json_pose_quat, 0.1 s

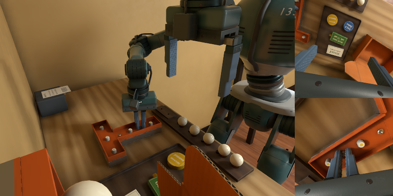R 459 -194 38, 0 0 -100, 85 -53 0, 9. L 509 62 307, 0 0 -100, 0 100 0, 110. Base. Camera 784 272 452, -54 -70 -48, -78 63 -4
{"right": {"position": [0.459, -0.194, 0.038], "rotation": [0.002, 0.874, 0.487, 0.000], "gripper": 0.009}, "left": {"position": [0.509, 0.062, 0.307], "rotation": [0.000, -0.001, 1.000, 0.000], "gripper": 0.110}, "base": [0.000, 0.000, 0.000]}

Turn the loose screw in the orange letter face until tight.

{"right": {"position": [0.459, -0.194, 0.037], "rotation": [0.003, 0.967, 0.256, 0.003], "gripper": 0.000}}
